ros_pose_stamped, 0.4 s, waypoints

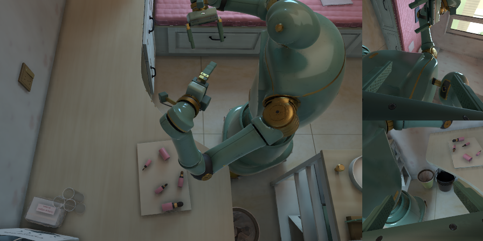R 392 -68 1031, -36 76 -54, 91 42 -1, 110. L 378 192 1172, -32 -89 -33, -13 -31 94, 110. Base. Camera 403 663 1938, 4 -39 -92, -99 -15 2
right_pose: {position: {x: 0.3920, y: -0.0684, z: 1.0307}, orientation: {x: -0.472, y: -0.739, z: -0.256, w: 0.408}}
right_gripper: {position: 0.1100}
left_pose: {position: {x: 0.3783, y: 0.1925, z: 1.1717}, orientation: {x: 0.802, y: -0.150, z: -0.094, w: 0.570}}
left_gripper: {position: 0.1100}
base: {forward: 0.0000, left: 0.0000, turn_left: 0.000}

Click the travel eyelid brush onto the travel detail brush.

right_pose: {position: {x: 0.3919, y: -0.0684, z: 1.0308}, orientation: {x: -0.472, y: -0.739, z: -0.256, w: 0.407}}
left_pose: {position: {x: 0.4005, y: 0.1822, z: 1.1596}, orientation: {x: 0.853, y: -0.144, z: 0.011, w: 0.502}}
